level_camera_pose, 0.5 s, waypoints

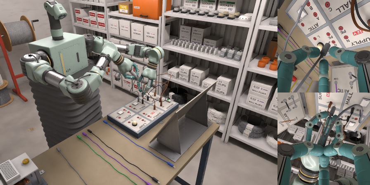R -17 535 1095, 58 77 28, -43 0 90, 0, tips 0 -9 134, 6 4 134, -6 4 134. L 23 641 1114, -32 91 -27, 66 42 62, 19, tips 0 19 145, 14 -8 144, -14 -8 145. Base. Camera 841, -1 50 86, 100 1 0
R496634524558577528457500590000t500500500i500500500m500500500 L506660528468591473566542562019t500500500i500500500m500500500 B500500500

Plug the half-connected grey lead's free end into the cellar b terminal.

Rt500508495i491494493m510493492 L504664528468591473566542562029t500502501i506497502m495497502
